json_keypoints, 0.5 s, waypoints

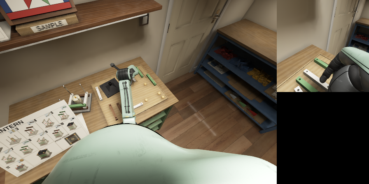R 697 -136 133, 41 23 -88, 48 -88 -1, 12, tips 20 34 149, 21 78 150, 8 52 89, -14 48 80. Base. Camera 97 -23 806, 52 -18 -83, -33 -95 0
{"arm": {"points": [648.4, -163.5, 239.0, 689.7, -122.1, 133.0, 704.9, -150.1, 132.8], "thumb": [19.7, 34.1, 148.5], "index": [20.7, 78.2, 150.3], "middle": [8.1, 52.0, 89.2], "ring": [-13.5, 48.4, 79.6]}, "base": [0.0, 0.0, 0.000]}

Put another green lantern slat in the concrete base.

{"arm": {"points": [694.9, -282.1, 188.9, 742.6, -257.6, 80.3, 747.9, -290.2, 80.3], "thumb": [19.9, 34.4, 148.6], "index": [20.6, 78.0, 150.3], "middle": [7.9, 52.1, 89.1], "ring": [-13.5, 48.4, 79.3]}}
